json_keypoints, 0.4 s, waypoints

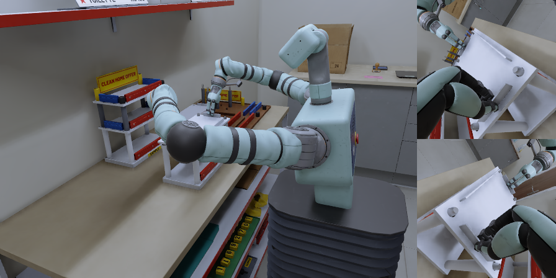R 500 -135 1072, 21 -1 -98, 0 100 -1, 0, tips 13 33 104, 18 42 105, 5 43 105. L 501 143 1069, 20 -1 -98, 1 100 -1, 0, tips 13 -34 104, 18 -43 106, 4 -44 105. Base. Camera -48 994 1507, 41 -82 -40, -90 -43 -5
{"right": {"points": [475.6, -133.8, 1189.3, 500.2, -144.5, 1071.9, 500.2, -124.5, 1071.8], "thumb": [13.2, 33.2, 104.0], "index": [17.7, 42.2, 105.3], "middle": [4.9, 43.1, 104.7]}, "left": {"points": [477.3, 144.3, 1186.3, 501.1, 153.1, 1068.6, 501.0, 133.1, 1068.7], "thumb": [13.1, -34.3, 104.4], "index": [17.7, -43.3, 105.6], "middle": [3.5, -43.6, 105.4]}, "base": [0.0, 0.0, 0.000]}

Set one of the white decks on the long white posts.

{"right": {"points": [474.8, -133.4, 1180.3, 499.4, -144.4, 1062.9, 499.4, -124.4, 1062.7], "thumb": [17.1, 65.3, 85.0], "index": [14.9, 17.2, 90.2], "middle": [4.3, 34.0, 99.6]}, "left": {"points": [477.1, 143.4, 1177.0, 501.0, 152.4, 1059.3, 500.8, 132.4, 1059.5], "thumb": [17.9, -69.0, 82.5], "index": [15.5, -21.2, 93.5], "middle": [4.5, -28.6, 96.4]}, "base": [0.0, 0.1, 0.000]}
